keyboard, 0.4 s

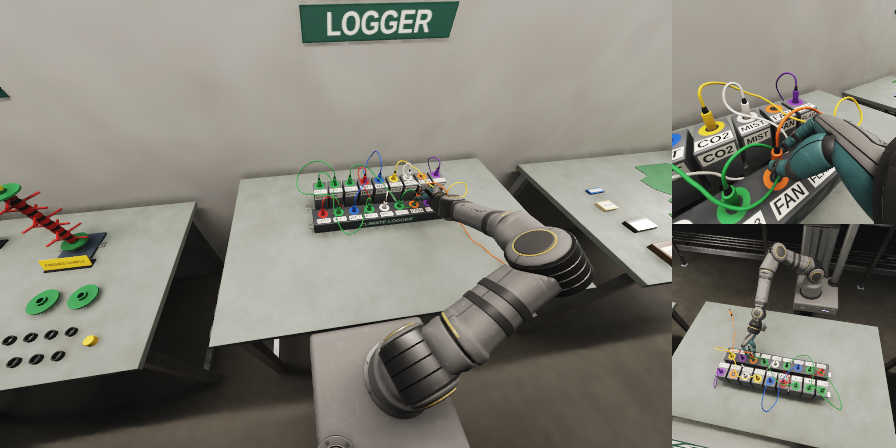R 311 598 631, -48 71 51, 73 -1 69, 2, tips 13 29 105, 14 51 106, 5 38 54. Base. Camera 1544, 0 77 64, 100 0 0

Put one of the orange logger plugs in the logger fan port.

> a3 f9 w1 x2 thumb 1 13 -6 index 3 -13 -6 middle 0 0 -1
